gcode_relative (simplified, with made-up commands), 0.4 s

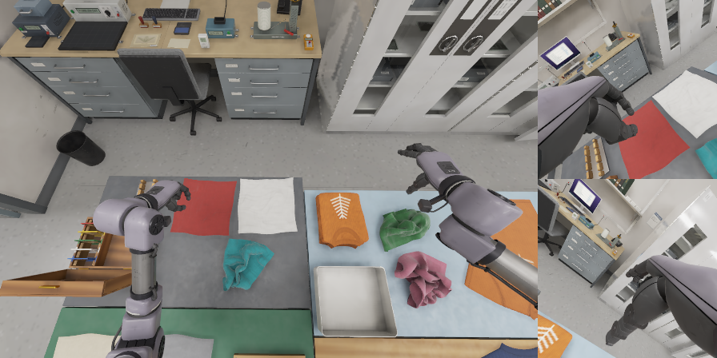R 476 -414 1230, 31 -5 -95, 95 2 31, 96, tips 15 -12 123, 26 105 124, 5 106 125, -16 106 122, -40 102 103. L 439 266 1126, -2 -13 -99, -98 18 0, 7, tips 15 -30 124, 22 -62 125, 5 -44 74, -11 -40 66, -27 -38 59. Base. Camera 220 -2 1771, 41 -1 -91, -3 -100 0

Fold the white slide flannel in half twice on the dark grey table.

T1 G91 G1 X-3.0 Y0.2 Z-27.0 A-1.0 B-3.3 C-1.0 S96.0
T2 G91 G1 X0.0 Y0.0 Z0.0 A0.0 B0.0 C0.0 S7.7
